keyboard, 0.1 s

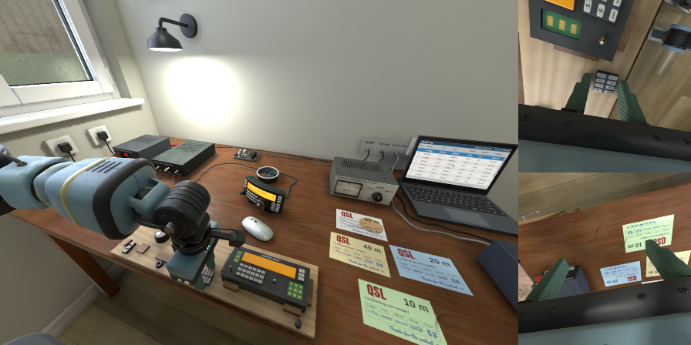R 381 244 55, 0 100 0, -95 0 31, 110. L -124 410 212, 0 100 1, -26 1 -97, 38. Base. Camera 437, 0 53 85, 100 0 0

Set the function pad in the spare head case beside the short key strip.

L> x3
